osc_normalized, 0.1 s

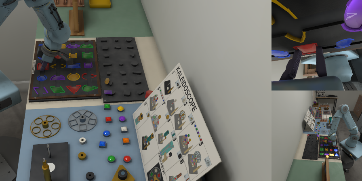R 305 -97 823, -32 24 -92, -58 -81 -1, 37. Base. Camera -188 -1061 1672, 56 48 -68, 71 -70 8

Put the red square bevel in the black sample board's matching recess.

[0.000, 0.000, 0.000, 0.000, 0.000, 0.000, -0.44, 0.000, 0.000, 0.000]
